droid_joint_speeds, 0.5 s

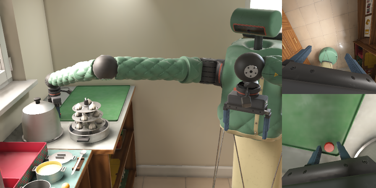R joints 105 32 106 78 -108 -70 -70, 420 -1030 28, 0 0 -100, 58 82 0, 50. L joints 112 43 -91 110 110 -97 69, 685 132 323, 0 0 -100, 0 -100 0, 110. Torso joints 529. Base. Camera 1647 388 830, -77 -52 -36, -54 84 -5

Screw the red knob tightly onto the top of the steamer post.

[-0.01, 0.00, 0.01, 0.00, 0.00, 0.00, -0.02, 0.91, 0.00, 0.00, 0.00, 0.00, 0.00, 0.00, 0.00, 0.00, 0.000, 0.000, 0.000, 0.000]
